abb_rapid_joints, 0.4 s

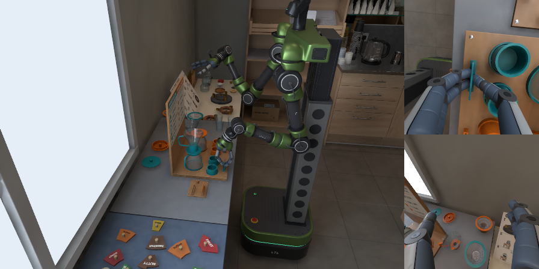R joints 23 22 127 82 -103 71, 597 -220 397, 85 40 -34, 42 -91 0, 126, tips 0 -75 146, 12 74 147, -12 74 147. L joints 9 -23 136 -2 -74 169, 357 290 50, -4 15 -99, 100 2 -4, 0, tips 0 8 145, 12 -7 146, -12 -7 147. Torso joints 573. Base. Camera 248 1663 1075, 14 -84 -52, -99 -16 -1
T_ROB_R: MoveAbsJ [23.1,21.9,126.9,81.8,-102.7,71.0], vmax, fine, tool0;
T_ROB_R: g_MoveTo 126.1;
T_ROB_R: Set_thumb [0.0,-74.9,145.6];
T_ROB_R: Set_index [11.5,73.7,146.7];
T_ROB_R: Set_middle [-11.5,73.7,146.7];
T_ROB_L: MoveAbsJ [9.0,-23.2,136.2,-2.0,-74.5,168.7], vmax, fine, tool0;
T_ROB_L: g_MoveTo 0.0;
T_ROB_L: Set_thumb [0.0,7.7,144.8];
T_ROB_L: Set_index [11.5,-7.4,145.5];
T_ROB_L: Set_middle [-11.5,-7.2,146.8];
Set_torso [572.6];
Set_base [0.0,0.0,0.0];

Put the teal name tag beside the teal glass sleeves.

T_ROB_R: Set_thumb [0.0,-74.8,145.6];
T_ROB_L: MoveAbsJ [4.3,-23.9,135.4,-8.0,-72.8,172.0], vmax, fine, tool0;
T_ROB_L: Set_thumb [0.0,-3.6,139.6];
T_ROB_L: Set_index [11.5,2.3,140.9];
T_ROB_L: Set_middle [-11.5,4.4,141.7];
Set_base [0.1,0.0,0.0];
